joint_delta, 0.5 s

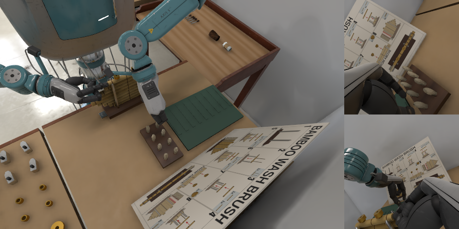R joints -7 45 -36 123 -44 0 146, 339 -63 134, 9 97 -24, 99 -6 10, 0, tips 21 44 80, 17 46 124, 6 43 75. L joints 90 11 -115 97 40 -74 90, 492 27 83, 4 20 -98, -98 18 0, 11, tips 15 -28 125, 15 -65 126, 6 -43 74. Torso joints 341. Base. Camera 745 -163 586, -39 39 -84, 60 80 9

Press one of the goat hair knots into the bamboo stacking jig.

R501500499500500499500500t500500500i499502500m500500500 L451482484448463522505501t500500500i500500500m500500500 B500500500
